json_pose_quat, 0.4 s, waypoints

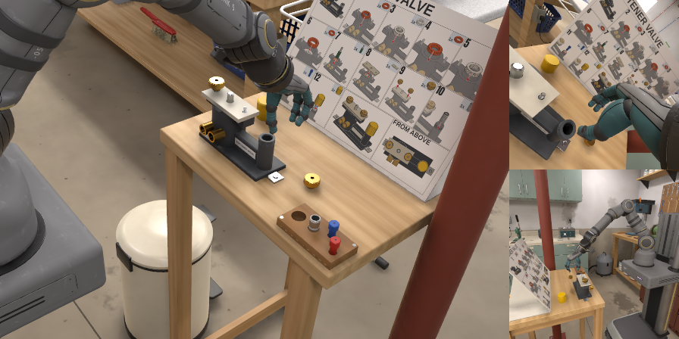R 553 -30 97, 0 0 -100, 100 -1 0, 38, tips 13 14 105, 20 64 106, 6 65 105. Base. Camera -52 -610 644, 54 57 -62, 77 -64 7
{"arm": {"position": [0.553, -0.030, 0.097], "rotation": [0.001, 0.709, 0.705, 0.001], "gripper": 0.038, "thumb": [0.013, 0.014, 0.105], "index": [0.020, 0.064, 0.106], "middle": [0.006, 0.065, 0.105]}, "base": [0.000, 0.000, 0.000]}

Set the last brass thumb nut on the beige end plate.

{"arm": {"position": [0.564, -0.100, 0.048], "rotation": [0.002, 0.710, 0.705, 0.001], "thumb": [0.013, 0.015, 0.105], "middle": [0.006, 0.064, 0.105]}}
